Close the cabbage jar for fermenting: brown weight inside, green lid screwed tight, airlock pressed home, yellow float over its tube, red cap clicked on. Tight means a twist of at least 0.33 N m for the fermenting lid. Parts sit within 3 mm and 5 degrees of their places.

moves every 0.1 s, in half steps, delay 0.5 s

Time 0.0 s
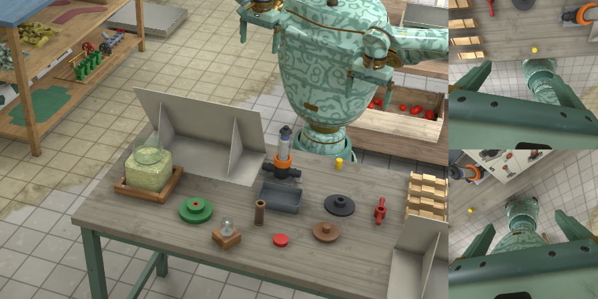C536 R536708684500600500418500557110e494666742 L616729634500600501418500557110e688679640

hold
L502496489500506500500
L503492473500514500500e497516490
L505486452500524500500e496530481
R501498502 L508480432500532500500e493528480
L509476417498540501500
L510472409497544500500
L509474411497544500500
L506476421497540500500
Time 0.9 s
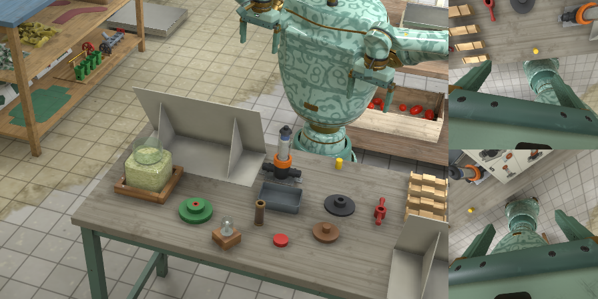C536 R536708684500600500418500557110e494666742 L617728630500600501423500563110e688681639

L505480436497532500500
L504486455497522500500
L503492473497514500500
hold
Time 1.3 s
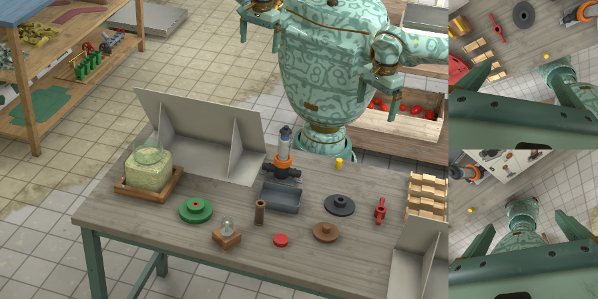C536 R536708684500600500418500557110e494666743 L619722612500600501445499584110e685685635

hold
hold
hold
hold
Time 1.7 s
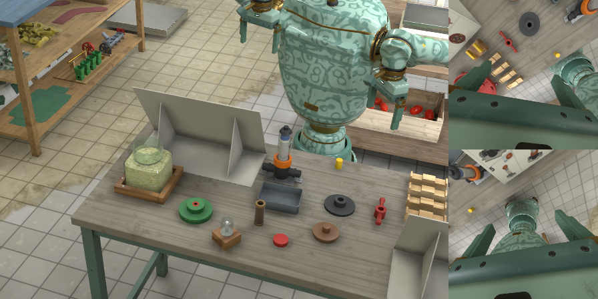C536 R536708684500600500418500557110e494666743 L619719599500600500464500593110e680685632

B501499500
B504496500
B506494499
B508492499
B511490499
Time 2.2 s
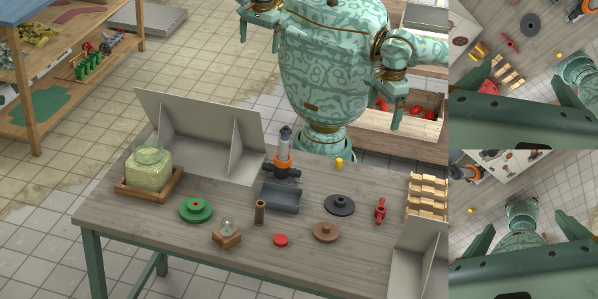C536 R536708684500600500418500557110e494666743 L620719598500600500465500594110e680685632

B513487498
B515485498
B517483498
B519482498
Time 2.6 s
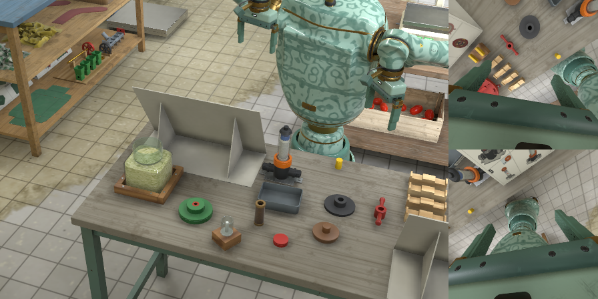C536 R533708684500600500418500558110e492666742 L617719598500600500466500594110e678685632

B520481497
B521479497
B523477497
B524476497
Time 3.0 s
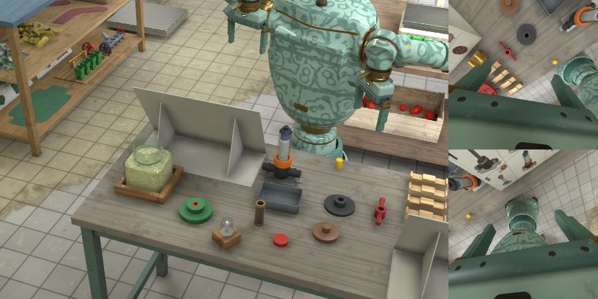C536 R525708683500600500418500558110e485666741 L608719597500600500466500594110e669685630

B525475497
B525475497
B526474497
B526475497
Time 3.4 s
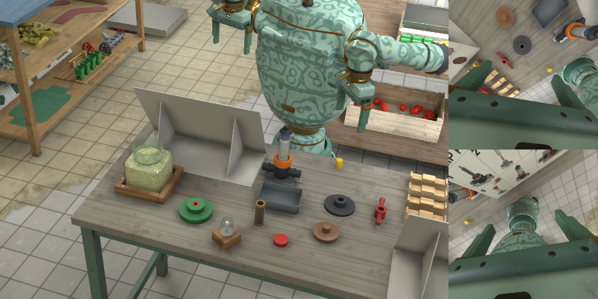C536 R512708681500600500419500559110e473666740 L594719594500600500467500594110e656685627

B526475497
B526475497
B525475497
B524476497
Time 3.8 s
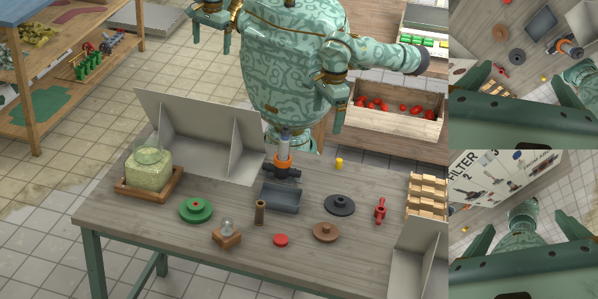C536 R495708679500600500419500559110e457666739 L577719592500600500468500595110e640685624

B523477497
B523478497
B521479497
R500500500 B519481497
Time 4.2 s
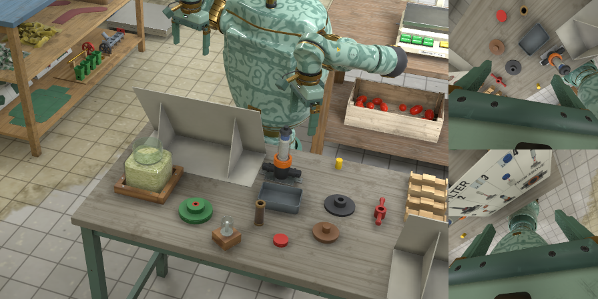C536 R479708678500600500420500560110e442666738 L560719589500600500469500595110e624685621

B518483498
B516485498
B514486498
B511489499
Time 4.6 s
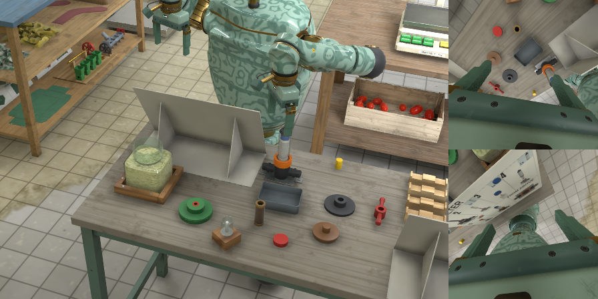C536 R465708676500600500421500561110e427666737 L545719587500600500469500595110e608685619

B509491499
B507493499
B504495500
hold
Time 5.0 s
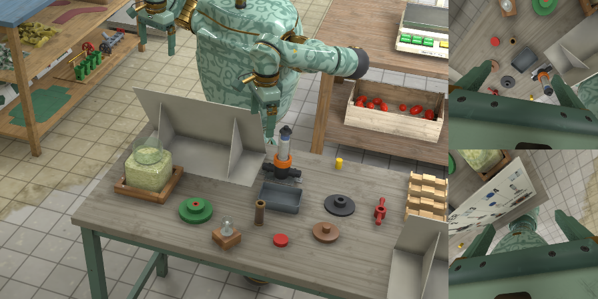C536 R454708675500600500421500561110e417666736 L533719586500600500470500595110e596685617

hold
hold
hold
hold
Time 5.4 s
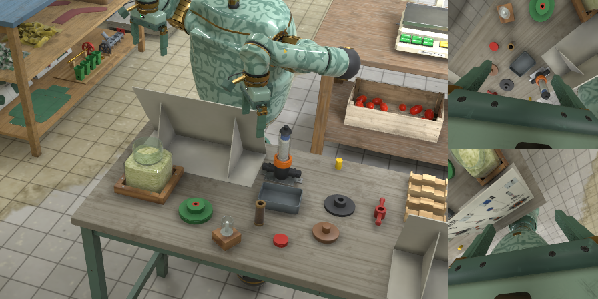C536 R449708675500600500421500562110e411666736 L528719585500600500470500595110e590685616

hold
hold
L515512497500500500460
L528530492500500500460
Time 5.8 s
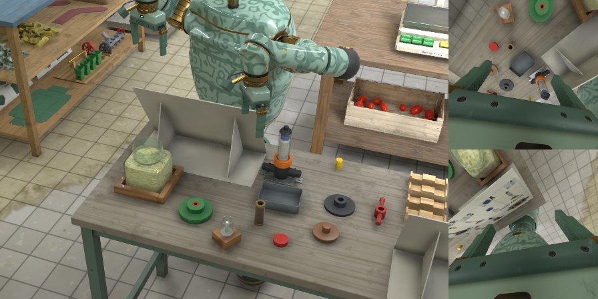C536 R449708675500600500421500562110e410666736 L528719585500600500470500595110e589685616

L545546484500500500460
L558558477500500500469
L567568476
L569572476
L571572475
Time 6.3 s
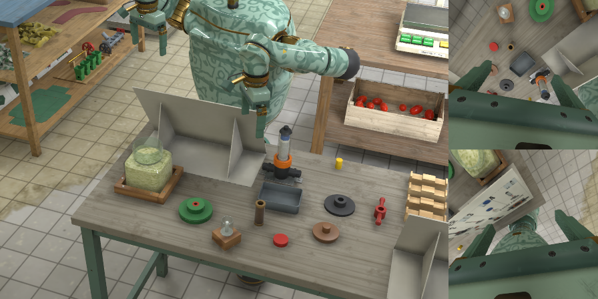C536 R448708675500600500421500562110e410666736 L529720585500600500470500595108e590686616

L571574475
L570574474
L570574474
L571572475
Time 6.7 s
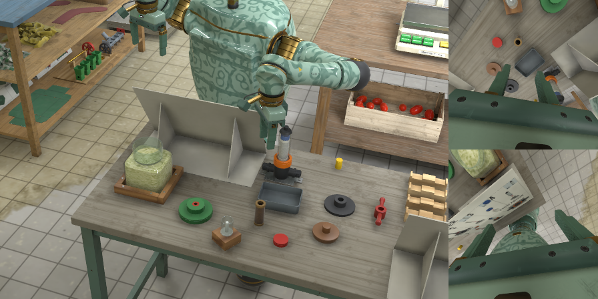C536 R448708675500600500421500562110e410666736 L540732581500600500470500595046e600696617

L571572475
L571574475
L571574475
L565566477
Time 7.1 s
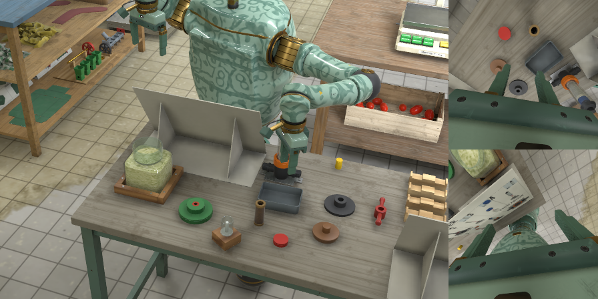C536 R448708675500600500421500562110e410666736 L556749575500600500470500596046e610706621

L556558479
L541544485
L527528490
L514512495
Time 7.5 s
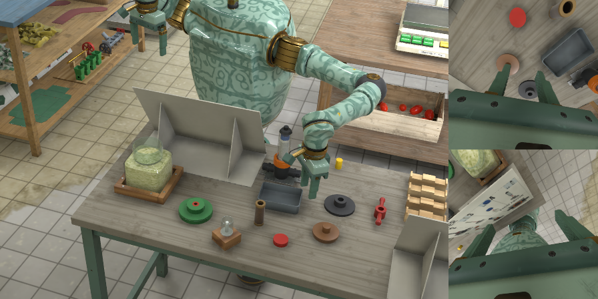C536 R448708675500600500421500562110e410666736 L571766569500600500470500596046e616712626

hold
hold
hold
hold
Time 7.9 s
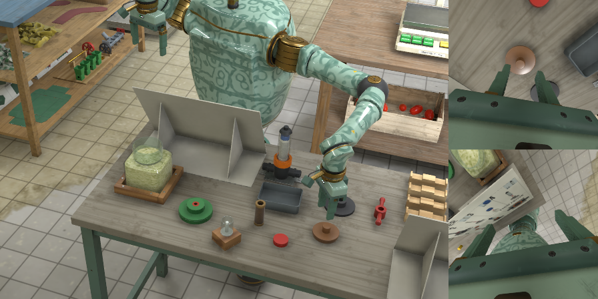C536 R448708675500600500421500562110e410666736 L584779565500600500471500596046e617714628

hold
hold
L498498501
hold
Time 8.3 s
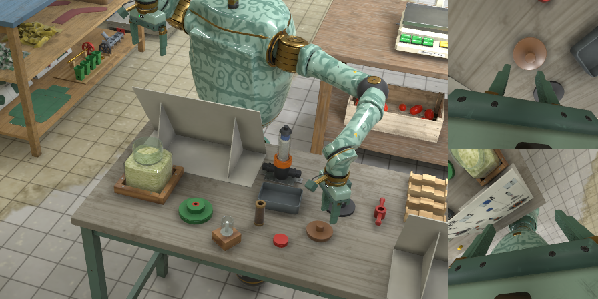C536 R448708675500600500421500562110e410666736 L586780564500600500470500596046e618714628

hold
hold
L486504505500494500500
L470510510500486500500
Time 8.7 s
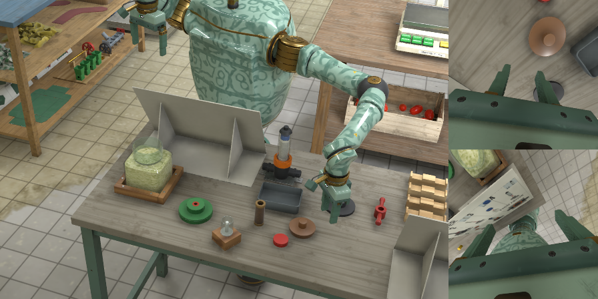C536 R448708675500600500421500562110e410666736 L585780564500600500470500596046e618714628

L452514515500478500500
L439518518501474502500
L439524518501474502500
L449528515500476500500
L470532510500486500500e485496486
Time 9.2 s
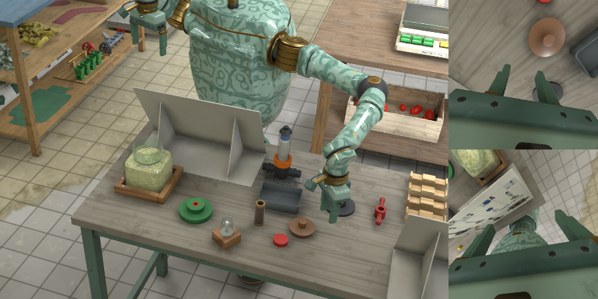C536 R449708675500600500421500562110e410666736 L584781564500600500469500595046e617714627

L489536505
L498532501
L501526502
L500514500
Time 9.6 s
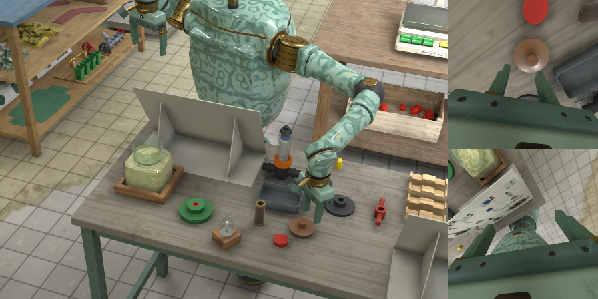C536 R448708675500600500421500562110e410666736 L572785568500600500452500588046e614714624

L500504500
hold
hold
L501498502500500500460
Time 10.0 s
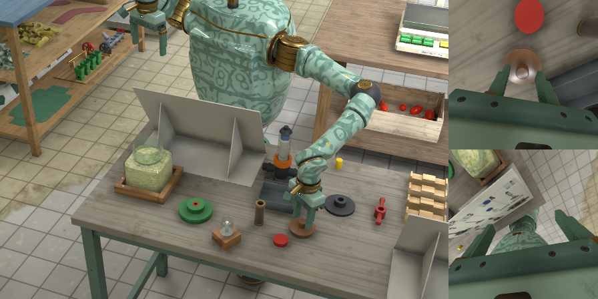C536 R448708675500600500421500562110e410666736 L568793569500600500446500584046e611714622

L501498502500500500460
L500498500500500500462
L500500500
L500490500
L500472500
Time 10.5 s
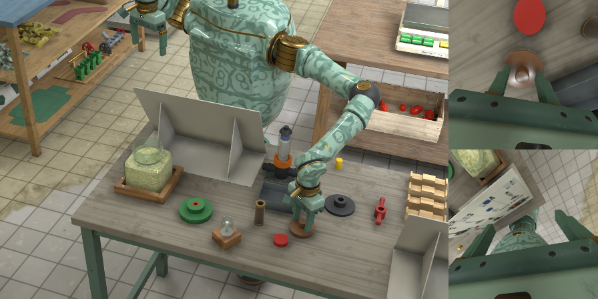C536 R448708675500600500421500562110e410666736 L568795569500600500447500585046e611715622

L495448504
L488426507
L471416511500498500500
L451414518
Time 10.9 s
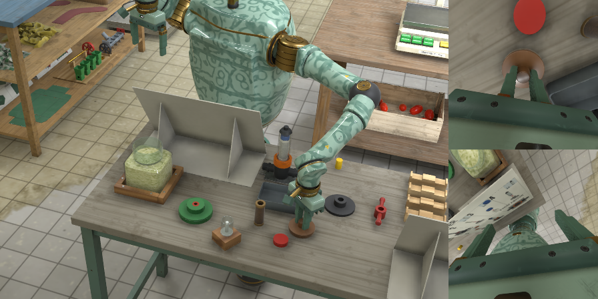C536 R448708675500600500421500562110e410666736 L568794569500600500447500585023e611715622

L433422524
L421430528500498500500
L411442531e460470472
L408454533e453464470
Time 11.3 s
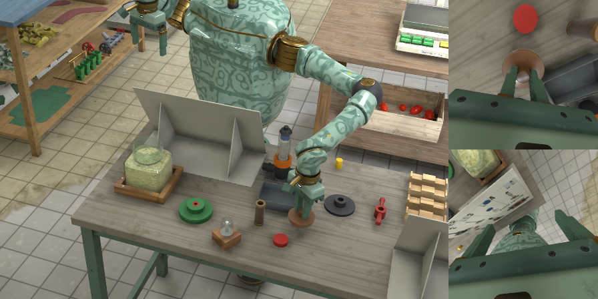C536 R448708675500600500421500562110e410666736 L566782570500600500446500584023e612713623

L402460535500498500500
L402466535
L403470537501498502500
L403472537501498502500
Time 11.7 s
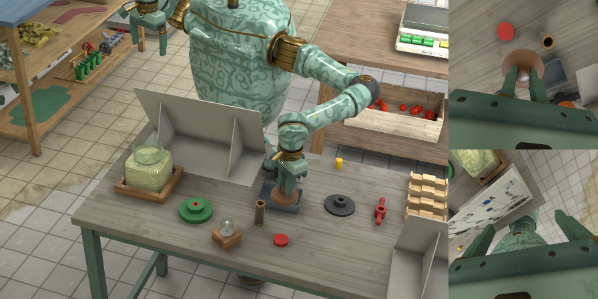C536 R448708675500600500421500562110e410666736 L552767575500600500445500584023e609710621

L402474535
L402476535501498502500
L402478535
L402478535498498501500
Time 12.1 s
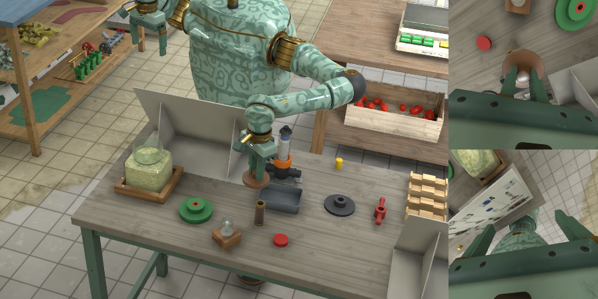C536 R448708675500600501421500562110e410666736 L530759582501600500444501583023e597702614

L399480534498498501500
L397482536501498502500
L400486533501498502500
L400488533498498501500
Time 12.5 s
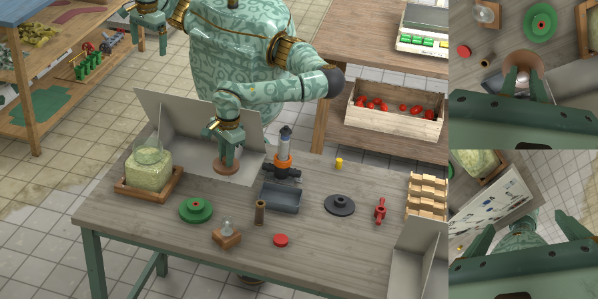C536 R448708675500600500421500562110e410666736 L509754590500600501443500582023e580696610

L404490531498498501500
L413492527
L429494522500498503500
L450496517
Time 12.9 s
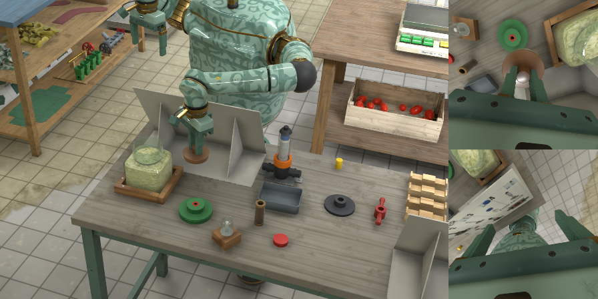C536 R448708675500600500421500562110e410666736 L486750597500600501441500581023e560692609

L470496510500498500500
hold
hold
hold
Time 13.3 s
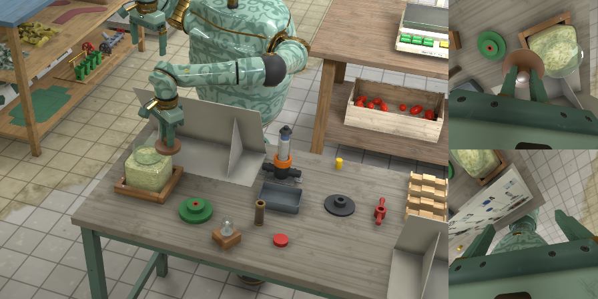C536 R448708675500600500421500562110e410666736 L466748603500600500440500580023e539690613

hold
hold
hold
hold
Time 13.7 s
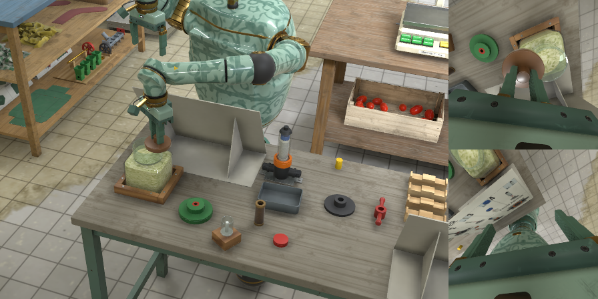C536 R448708675500600500421500562110e410666736 L460748605500600500439500579023e532691616

hold
L491498514
L478500531e479492513
L465502548e471492518
L460508554e463500520
L466526542e469510515
L479542525
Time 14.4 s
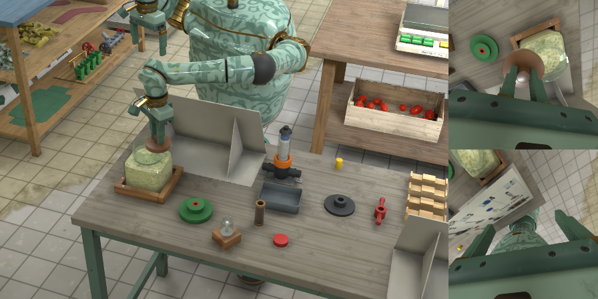C536 R448708675500600500421500562110e410666736 L461748605500600500439500579023e532691616

L492550513
L499552506
L502544499
L502538499
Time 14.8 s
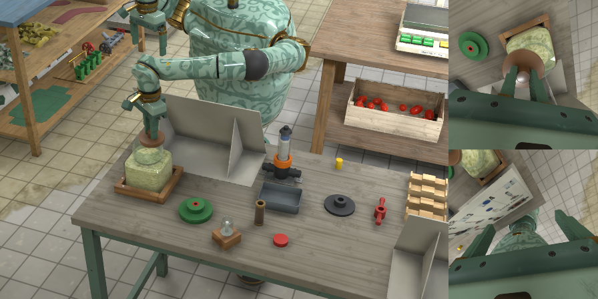C536 R448708675500600501421500562110e410666736 L454750614500600500439500579023e526690619

L501528502
L501518502
L501508502
hold
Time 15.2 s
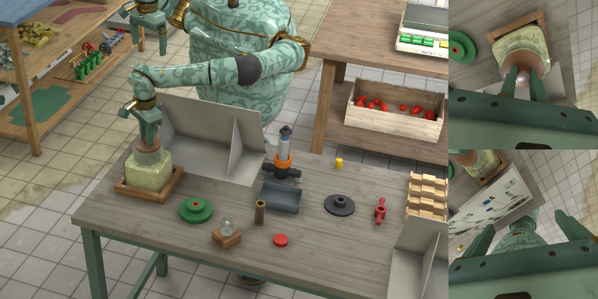C536 R448708675500600500421500561110e410666736 L451760617500600500439500579023e522695620

hold
L501504502501500502517
hold
L501504502500500500500
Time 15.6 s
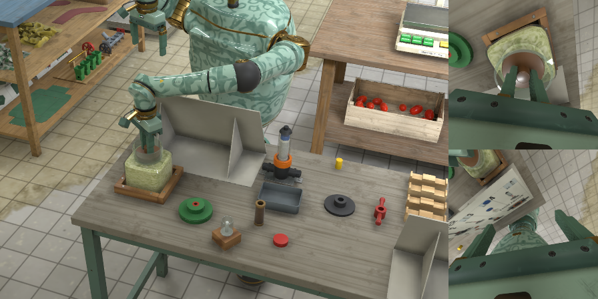C536 R448708675500600500421500562110e410666736 L451767617500600500439500579023e522699619

hold
L500496500
L500482500
L501468502
L501464502
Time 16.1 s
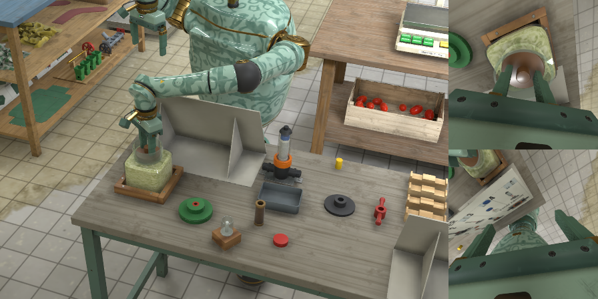C536 R448708675500600500421500562110e410666736 L451767617500600500439500580040e522699619

L501468502
L500482500
L500494500
hold
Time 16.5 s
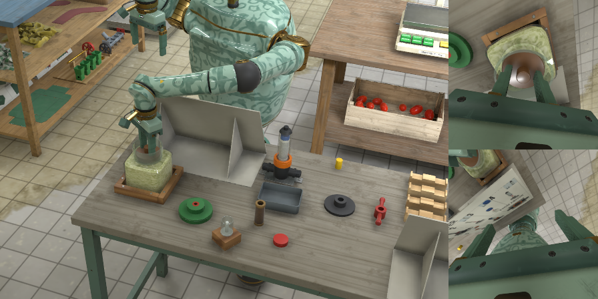C536 R448708675500600500421500562110e410666736 L451766617500600500439500580040e522699619

hold
L514488492500496500538
L530478480500490500500
L550476463500482500500
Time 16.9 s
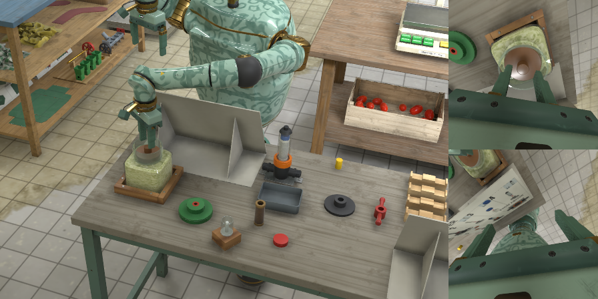C536 R448708675500600500421500562110e410666736 L451760617500600500439500579040e523695619

L563480451500472500500
L572494442500460500500
L574510436500452500500e563490478
L575526433500448500500
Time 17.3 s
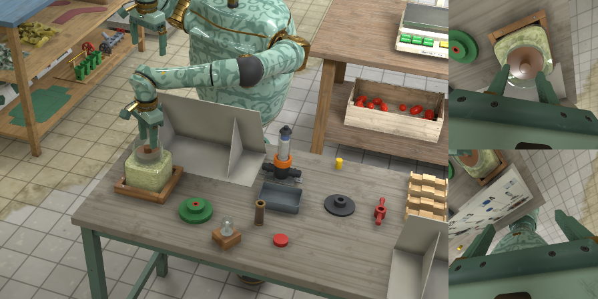C536 R448708675500600500421500562110e410666736 L453758616500600500438500578064e524695619

L570538436500448500500
L565554443502450499500
L556566451502456499500
L546572459500462500500
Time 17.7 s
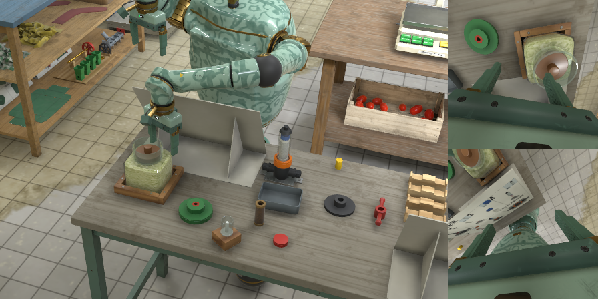C536 R448708675500600500421500562110e410666736 L467756605500600500420500560078e536691614

L535566470500472500500
L525550479500480500500
L515536487497488500500
L506518495497494500500
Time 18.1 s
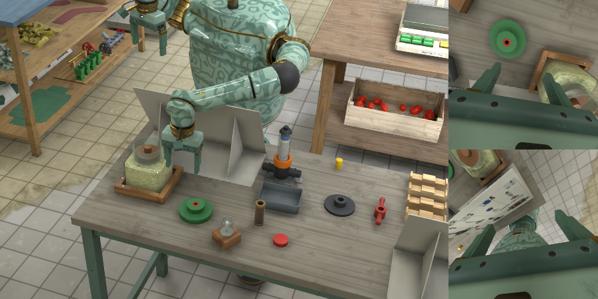C536 R448708675500600500421500562110e410666736 L481767591500600501403500526078e548694610

hold
hold
hold
hold
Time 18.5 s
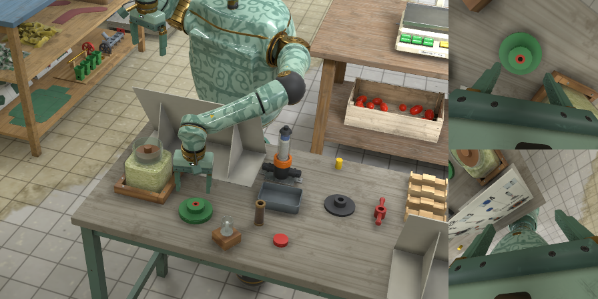C536 R448708675500600500421500562110e410666736 L488780585500600501400500506078e553701607

L503514498
L505532496
L506542498
L506544498
L503540498e493518500
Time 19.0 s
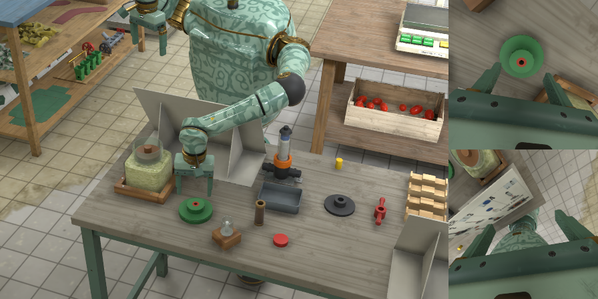C536 R448708675500600500421500562110e410666736 L489781585500600500400500504078e553702607

L500530500
L500514503
L501504502
hold
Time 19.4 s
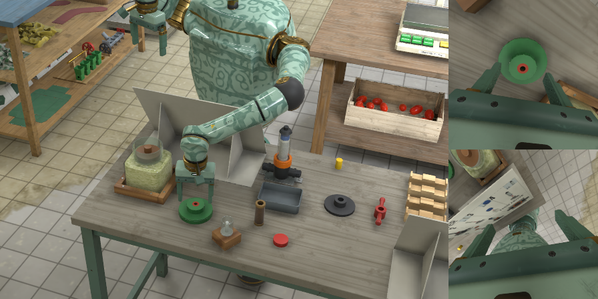C536 R448708675500600500421500562110e410666736 L490788584500600500400500505078e553705607

hold
L501498502501500502460
L501500502500500500460
L500500500500500500460
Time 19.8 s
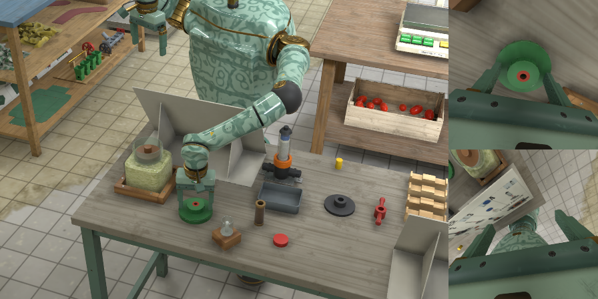C536 R448708675500600500421500562110e410666736 L490794584500600500400500505078e551708607

L500500500500500500490
L500496500500500500490
L501482502500498500490
L500460503500494500500
L497436512500482500500
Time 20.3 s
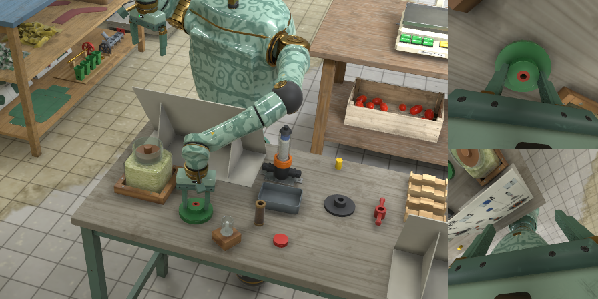C536 R448708675500600500421500562110e410666736 L490794584500600500400500505053e552708607

L492422523502474499500
L487412537502476499500
L483406547500480500500e504450509
L480406554500486500500
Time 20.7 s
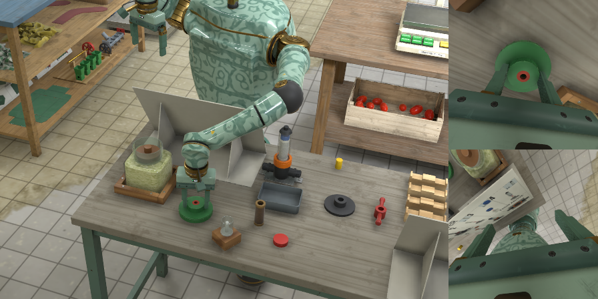C536 R448708675500600500421500562110e410666736 L490791584500600500400500503053e552708607

L479408560502492499500
L476414565502492499500
L468420571502490499500
L458434578502484499500
